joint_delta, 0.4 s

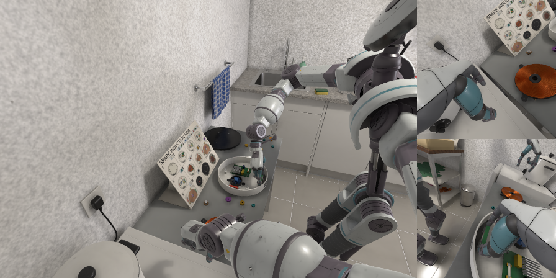R joints 80 49 -108 115 93 -36 -32, 401 -56 825, -22 1 -98, 2 100 0, 38, tips 21 18 153, 21 98 155, 9 55 78. L joints 28 93 -44 115 71 -27 14, 522 500 955, 1 0 -100, -95 31 -1, 50, tips 21 -10 153, 21 -106 155, 8 -54 93. Torso joints 550. Base. Camera 301 879 1702, 33 -76 -56, -93 -37 -4

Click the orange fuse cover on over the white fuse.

R513509508519501487514505t500495500i500503500m500498512 L500500500500500500500499t500500500i500500500m500500499 B500500500
